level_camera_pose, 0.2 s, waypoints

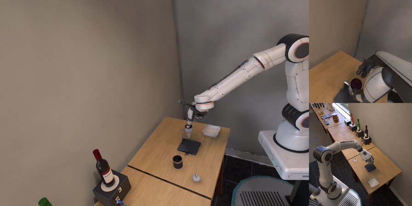R 122 654 871, -32 94 11, 33 0 94, 47, tips 21 31 177, 34 99 178, 9 101 178, -14 57 93, -31 55 85. Base. Camera 880, -8 48 87, 99 16 0
R531664468468594511533500594047t500500500i500500500m500500500r500500500l500500500 B500500500

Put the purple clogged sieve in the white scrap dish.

R530665468468594511533500594039t500504500i500494500m500495500
